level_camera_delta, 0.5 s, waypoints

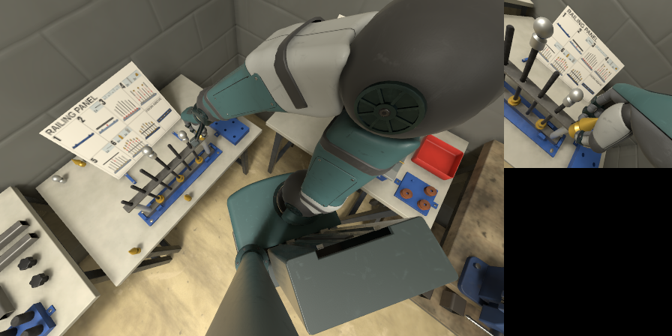R -180 548 345, 3 100 0, -79 2 61, 12, tips 15 32 124, 24 59 125, 6 58 125. Base. Camera 814, 0 93 36, 100 0 0

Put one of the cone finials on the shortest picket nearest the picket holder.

R475488540508501507488t501506498i499497499m500496498 B500500500
